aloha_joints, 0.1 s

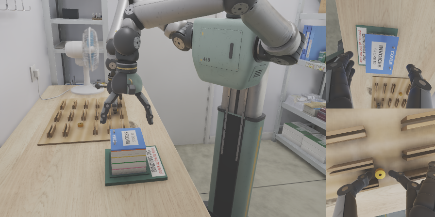R joints -31 130 -6 127 -42 4 -94, 349 -443 29, -6 -8 -99, -60 -79 11, 36, tips 0 -28 145, 23 102 129, 0 26 146, -23 99 132. L joints 118 1 -120 75 -68 34 -48, 592 -1 177, 1 -1 -100, 86 -51 2, 126, tips 0 73 145, 23 -71 147, 0 -71 147, -23 -71 147. Torso joints 774. Base. Camera 1026 614 485, -65 -68 -34, -73 68 3
[2.065, 0.022, -2.093, 1.307, -1.191, 0.593, -0.834, 1.00, 0.000, 0.073, 0.145, 0.023, -0.071, 0.147, 0.000, -0.071, 0.147, -0.023, -0.071, 0.147, -0.549, 2.271, -0.108, 2.213, -0.741, 0.075, -1.647, 0.29, 0.000, -0.028, 0.145, 0.023, 0.102, 0.129, 0.000, 0.026, 0.146, -0.023, 0.099, 0.132, 0.774, 0.000, 0.000, 0.000]

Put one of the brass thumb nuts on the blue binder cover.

[2.065, 0.022, -2.093, 1.307, -1.190, 0.593, -0.834, 1.00, 0.000, 0.073, 0.145, 0.023, -0.071, 0.147, 0.000, -0.070, 0.147, -0.023, -0.071, 0.147, -0.550, 2.271, -0.107, 2.212, -0.741, 0.075, -1.646, 0.22, 0.000, -0.022, 0.145, 0.023, 0.104, 0.128, 0.000, 0.018, 0.146, -0.023, 0.104, 0.128, 0.774, 0.000, 0.000, 0.000]
